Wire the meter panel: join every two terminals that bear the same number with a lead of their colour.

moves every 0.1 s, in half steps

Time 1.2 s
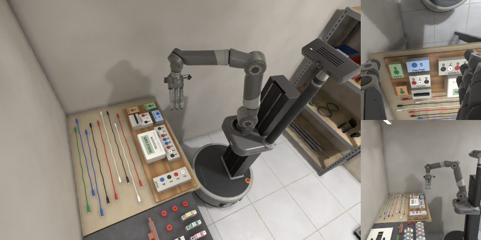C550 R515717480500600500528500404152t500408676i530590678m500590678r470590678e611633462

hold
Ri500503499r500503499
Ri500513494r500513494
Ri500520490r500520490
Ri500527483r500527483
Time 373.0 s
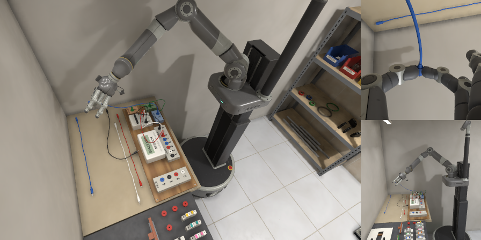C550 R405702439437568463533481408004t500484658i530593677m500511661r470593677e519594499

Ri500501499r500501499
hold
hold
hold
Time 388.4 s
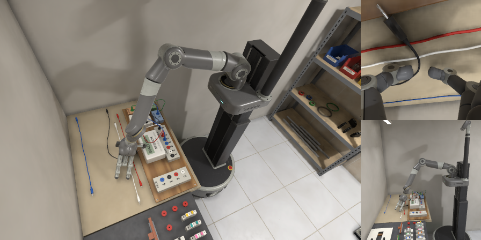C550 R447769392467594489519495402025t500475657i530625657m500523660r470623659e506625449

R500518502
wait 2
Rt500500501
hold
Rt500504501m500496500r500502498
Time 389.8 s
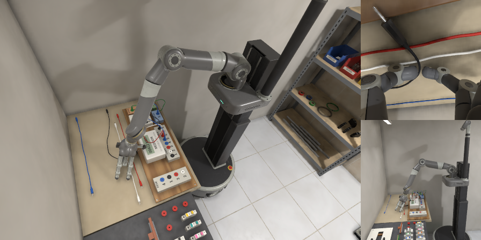C550 R447770392467594489519495402005t500483658i530625657m500511660r470622659e506627448

Rt500504500m500495500
Rt500504500
Rt500504500
Rt500504500m500495499
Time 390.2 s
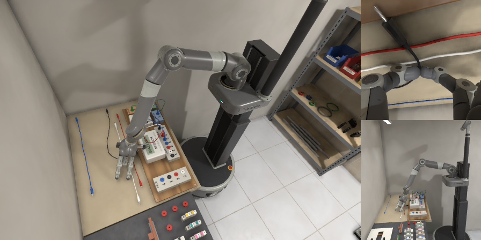C550 R447770392467594489519495402000t500487658i530625657m500508661r470622659e506627448

Rt500504500m500495499
Rt500501499m500497498
Rt500505497i500497502m500491495r500500499
Rt500508495i500493506m500486491r500496503
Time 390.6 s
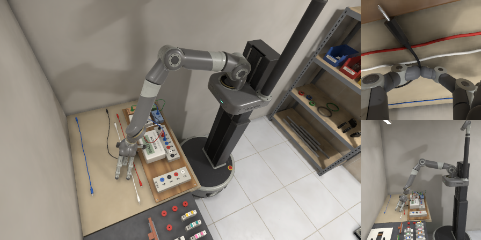C550 R447770392467594489519495402000t500487658i530625657m500507661r470622660e506627448

Rt500509495i500493506m500485490r500493506
Ri500492506r500494505
R500496502i500492506r500495503
R500490502500500500500i500492506r500496503
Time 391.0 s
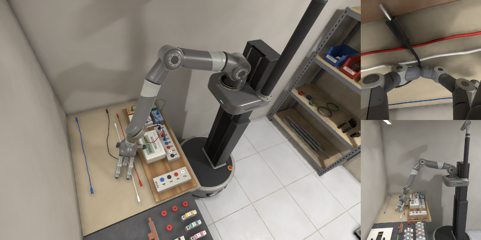C550 R447770392467594488519494402000t500488658i530619662m500507661r470611668e506626448

R500482502i500492506r500498501
R500476500i500492505
R500470500t500506496i500492505m500489493r500500499
R500470502t500504497i500492505m500492495r500496502
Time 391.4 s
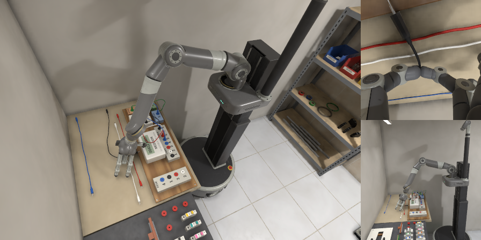C550 R447765392467594488519494402000t500488658i530609669m500507661r470608670e506623449

R498482502i500492505r500493504
R498494500i500492505r500492504
Ri500493504r500494503
Rr500495502
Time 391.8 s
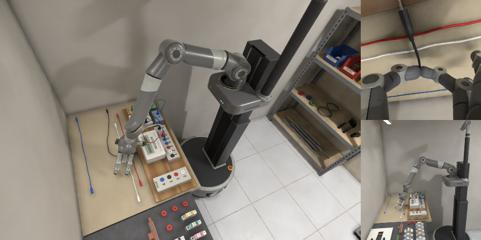C550 R446762392467594488519494402000t500487658i530599675m500507661r470600674e507621450

Ri500498501r500495502
Ri500499500
hold
Ri500499500
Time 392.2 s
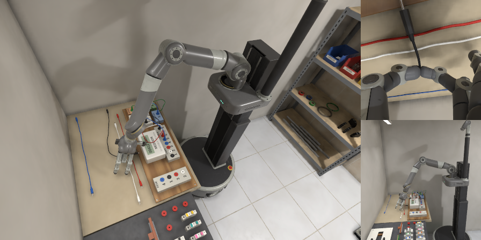C550 R446762392467594488519494402000t500487658i530597676m500507661r470595676e507621450

Ri500498501
hold
hold
hold
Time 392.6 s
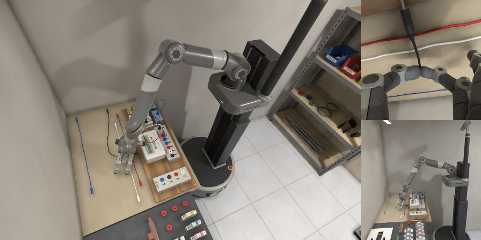C550 R446762392467594488519494402000t500487658i530595676m500507661r470595676e507621450

hold
hold
hold
hold
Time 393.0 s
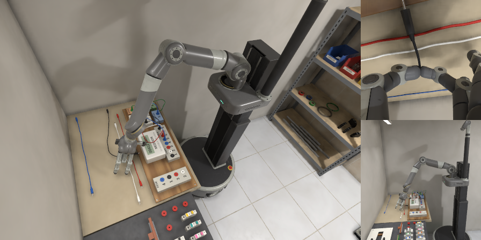C550 R446762392467594488519494402000t500487658i530595677m500507661r470595676e507621450

hold
hold
hold
hold
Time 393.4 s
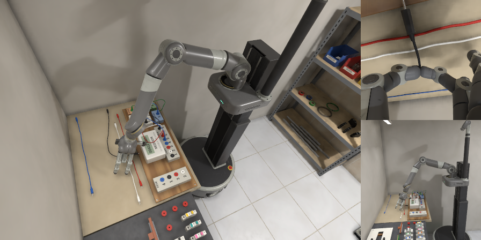C550 R446762392467594488519494402000t500487658i530595677m500507661r470595676e507621450

hold
hold
hold
hold
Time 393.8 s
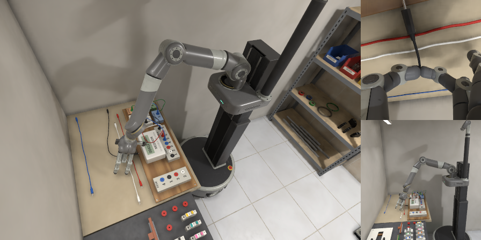C550 R446762392467594488519494402000t500487658i530595677m500507661r470595676e507621450

hold
hold
hold
R501482494t500505497i500501499m500491494r500501500
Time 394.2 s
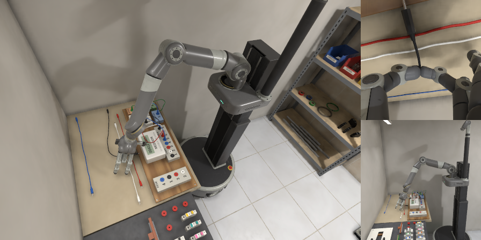C550 R446762392467594488519494402000t500487658i530595677m500507661r470595676e507621450

R502466486500506498500t500508496i500502499m500487492r500502499
R504462476501524496500t500509495i500501499m500486491r500501500
R503468466499544494500m500485491r500499500
R503474456499558494500i500499500m500484490
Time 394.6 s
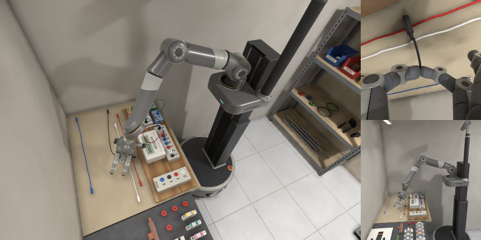C550 R447755387468595494501494400000t500488658i530596676m500507661r470596676e509618447

R503478452499566496500t500511493m500481487
R504480450498570498500t500513492m500479485e520524436
R504482450500572500500t500514491m500477483e522532439
R505488452499572504500t500516490m500474481
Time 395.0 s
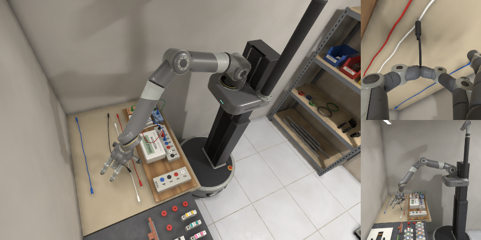C550 R448751378471595507455493411000t500488658i530595676m500507661r470595676e513623433

R505490454501570506500t500517488m500472478
R504492460501562506500
R501496468501552508500t500517488
R501500478501538506500
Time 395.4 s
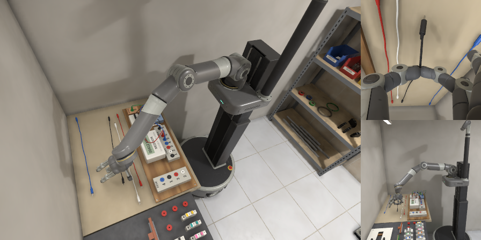C550 R449749368475594523415490448000t500488658i530595676m500507661r470595676e519634419

R502504484501524504500
R501502492501510504500
hold
Rt500516489i500499501m500473480r500499501
